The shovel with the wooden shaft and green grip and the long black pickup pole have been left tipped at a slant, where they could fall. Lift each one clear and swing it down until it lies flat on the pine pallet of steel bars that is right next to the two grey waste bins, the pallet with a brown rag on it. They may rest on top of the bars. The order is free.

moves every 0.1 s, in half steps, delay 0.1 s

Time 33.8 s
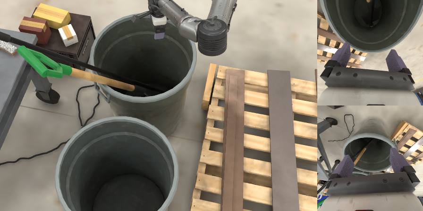C561 R464858628494599487594510533094e496829708 L487859543490599506481492598094e536790476

hold
B500501504
B500504514
B500508528
B500513541
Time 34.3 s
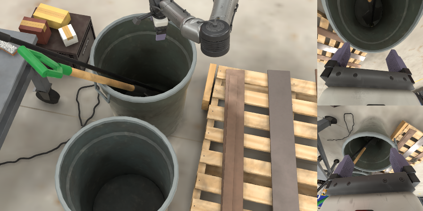C561 R463858625494599487593510535094e495829706 L489859540490599506478492597094e539790475

B501516553
B502519562
B502521569
B504522573
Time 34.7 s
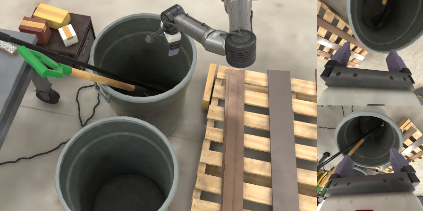C561 R462858597497599486586510550094e481829686 L501859518489599504462492592094e559790464

B506522574
B506521572
B506520567
B504511561
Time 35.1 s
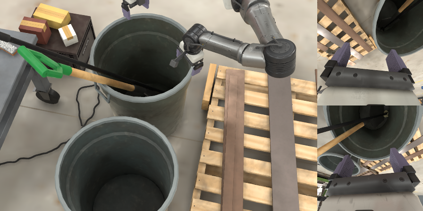C561 R465858561500599486573510568094e465829653 L521859493488599502443492582094e590790453

B501502551
B499498540
B500499527
B500500513
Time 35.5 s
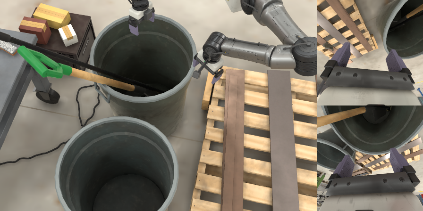C561 R472859545502599486562510578094e457828631 L537859486489599500432492573094e613790455

hold
hold
hold
hold
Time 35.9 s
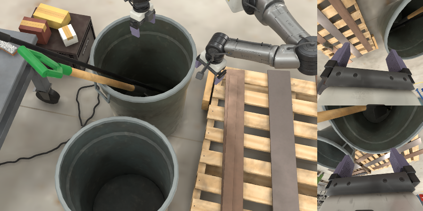C561 R473858543502599486561510579094e457828628 L539859484489599500431492572094e617790455

hold
hold
R496500522502504504500 L490516504510496500462
R490500550502510510500 L480534514522490500500
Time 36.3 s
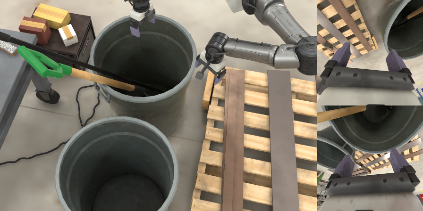C561 R473858543502599486561510578094e457829628 L538859485489599501431492571094e617790455

R484500572504512514500 L468546526530490498500
R482500580504514514500 L462550532532492498500
R484500574504514514500 L460546538530494496500e472674484
R486500568504512512500 L460538540524498496500e458676500
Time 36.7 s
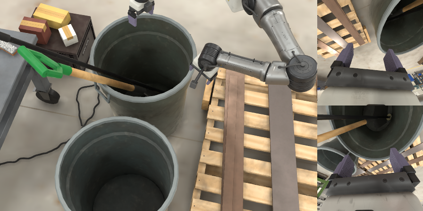C561 R469858559490599488567515572094e454828640 L531869490489597522425478563075e612810451

R486500568504512512500 L458534544522502496500
R482498582504514516500 L452536558524506492500
R480498598506518518500e502488584 L442538576526512490500
R478498606506520520500e506484592 L436532588524516490500
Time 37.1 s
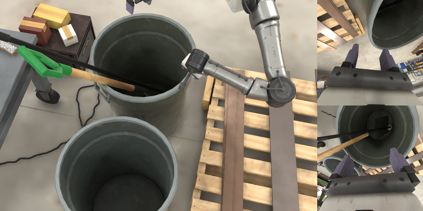C561 R466858575478597493572521566094e454826654 L521877501495592540426470560056e601844452

R476500608506518520500e514486588 L436526592518518490500
R478500606506518520500e518488594 L440520592512522492500
R480500604506520518500 L446516594510524492500
R480498604506520518500 L448510596506524492500
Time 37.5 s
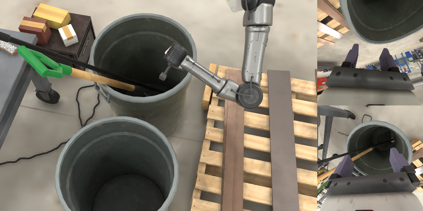C561 R461858599463593501577530556094e456823674 L508883521509586551433467567056e577866462

R480496602506518520500 L450506596500524494500e386512546
R482498596506516518500 L452504596494526496500e386486538
R484500586506516516500 L454502594488526500500e384474542
R486500570504514514500 L452502592482526504500e382464550
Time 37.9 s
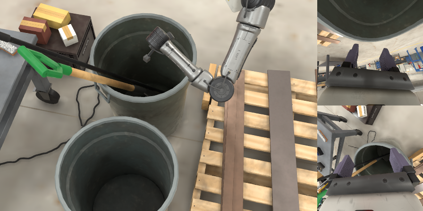C561 R457858621452587510580539546094e464822694 L497884543522586546446471579056e552871473

R488498558504512512500 L450504592476526506500e380454556
R490498548502508508500 L444508588468522514500e382444566
R492500536502506506500 L436510580460520524500e390438574
R496500520 L426510558458512536500e408430568
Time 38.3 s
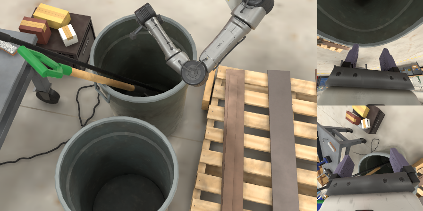C561 R455857633446583516580544541094e471822706 L485886562522595523463486592056e525861485

L416512534456506544500e430440560
L410508506460498552500e454458544
L406500486466494556500e470466528
L404492468472492560500
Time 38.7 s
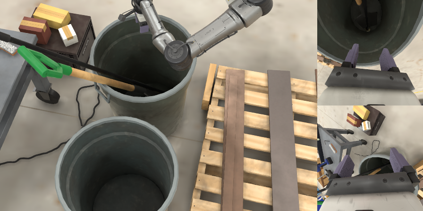C561 R454858634445582517580545541094e472821708 L467888568489599491468505594056e509848499

L406486454476492562500
L410476440478492562500
L416468430480492562500
L424460424480494560500e516494468
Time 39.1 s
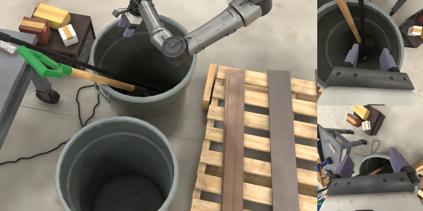C561 R454857634445582517580545541094e472821708 L446884558448581472460506591056e507842499

L436456424480494558500
L452456428482496552500
L464458438484498546500
L474462450486500536500
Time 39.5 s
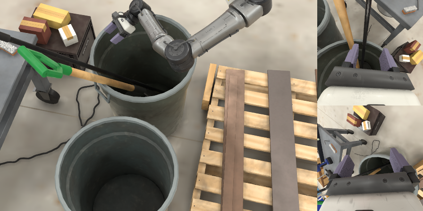C561 R454857634445582517580545541094e472821708 L434874543422549460455501589056e510840492

L484470462488500528500
L492482480492500516500
L498496492498500506500
hold
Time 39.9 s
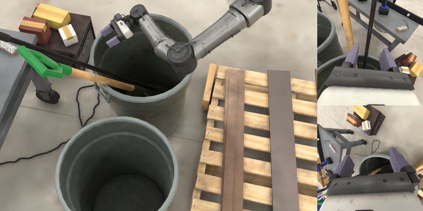C561 R454858634445582517580545541094e472821708 L431869537415532458455500589056e512838488

L500500500
hold
hold
R500502500 L500504500
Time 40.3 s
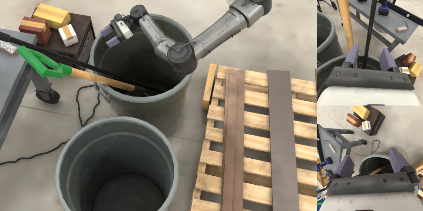C561 R454858634445582517580545541094e472821708 L431869536415532458455500589056e512838488

R500512500e500510500 L500512500e500512500
R502526500e500526500 L500526500e500526500
R502538500e500538500 L500538500e500538500
R500548500e500544500 L502548500e500544502
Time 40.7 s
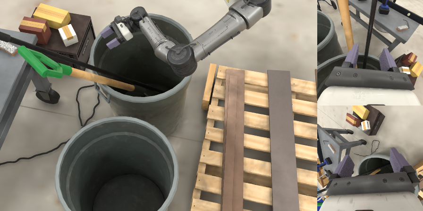C561 R455862634445582517580545541094e472824708 L430873536415532458455500589056e512841488

R500548500e500544500 L502548500e500544502
R500544500e500542500 L500544500e500542500
R500540500e500542500 L498542500e500542500
R500540500e500542500 L500540500e500542500
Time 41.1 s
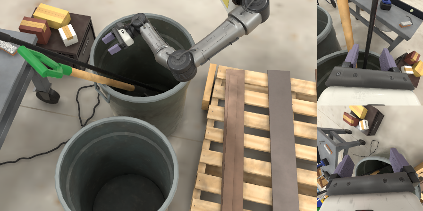C561 R455872634445582517580545541094e472834708 L431883536415532458455500589056e512850488

R500542500e500542500 L500542500e500542500
R500542500e500540500 L500542500e500542500
R500540500e500540500 L500540500e500542500
R500542500e500542500 L500540500e500540500
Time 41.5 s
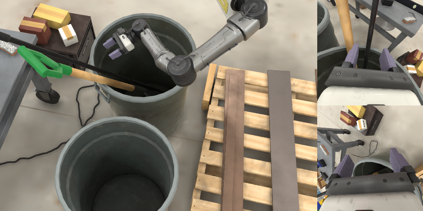C561 R455882634445582517580545541094e472845708 L431894536415532458455500589056e512862488

R500540500e500542500 L500540500e500540500
R500538500e500538500 L500538500e500538500
R500530500e500534500 L500530500e500534498
R500518500e500524500 L500518500e498524498
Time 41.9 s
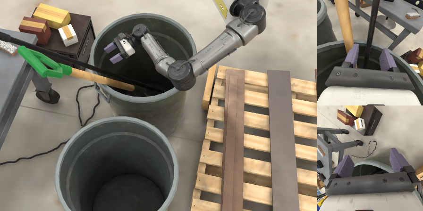C561 R455890634445582517580545541094e473852708 L431901536415532458455500589056e512869488

hold
hold
hold
hold
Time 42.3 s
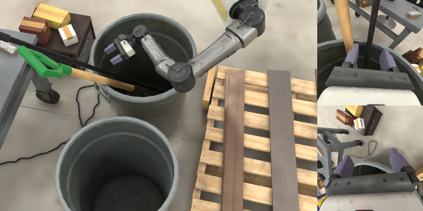C561 R455891634445582517580545541094e472855708 L430902536415532458455500589056e512871488

hold
L478508492500500500490
L454514482500498500500
L436518474
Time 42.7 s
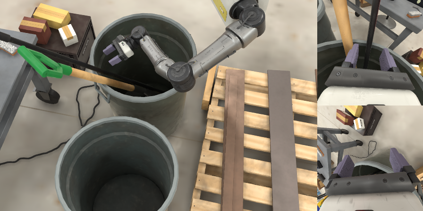C561 R455891634445582517580545541094e472855708 L427903535415532457455500589056e512872489

L430520470500498500500
L436522470
L448520474
L462516480
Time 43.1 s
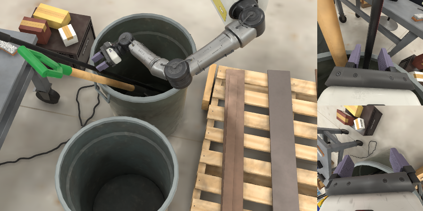C561 R454891634445582517580545541094e472855708 L413908529416532456454500589046e509873493

L472512484
L484508492
hold
L500500500500498500500
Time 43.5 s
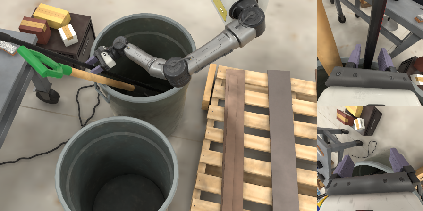C561 R454891634445582517580545541094e472855708 L408910526416532456454500589046e508874496

L502500500500498500460
L500500500500500500460
L500500500500500500460
hold
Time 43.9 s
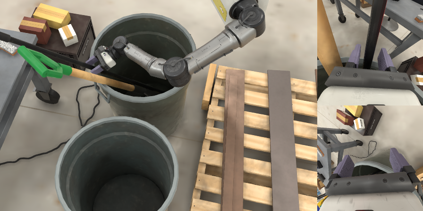C561 R455891634445582517580545541094e472855708 L408910526416532456453500588042e508874496

L500500500500500500463
hold
hold
hold
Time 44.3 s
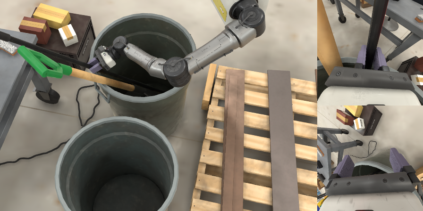C561 R455891634445582517580545541094e472855708 L408910526416532456453501588022e508874496

hold
hold
L500486500
L500470498
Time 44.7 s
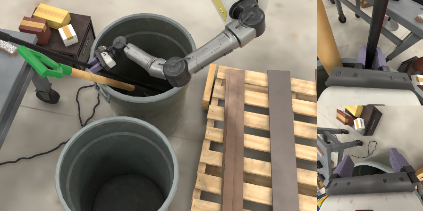C561 R455891634445582517580545541094e472855708 L408910526416532456453501588022e508874496

L500448496
L500432492500498502500
L500416490e500454482
L502408486498498506500e502452480
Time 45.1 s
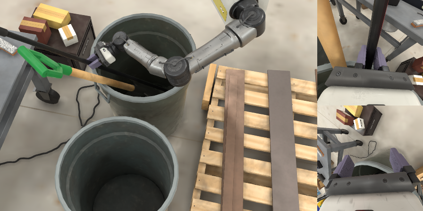C561 R455891634445582517580545541094e472855708 L409899525417533455453501588022e508869494

R498500500 L504400482498496508500e504450480
L508394476498494506500e506444478
L512390468500490504500
L516394462500490504500
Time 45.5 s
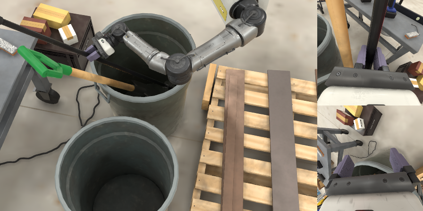C561 R455891635445582517580545541094e473854708 L411877521418531453450500587022e509858489

L520394452500488506500
L524400448498486504500
L526404444498484504500
L528406442500484504500
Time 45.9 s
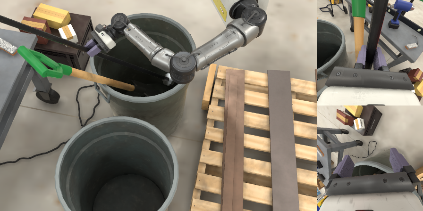C561 R455891634445582517580545541094e472855708 L417853509423531444441500581022e514844482

L530408438500482502500
L532408434500482502500
L532410434500482502500
L532410434500482502500
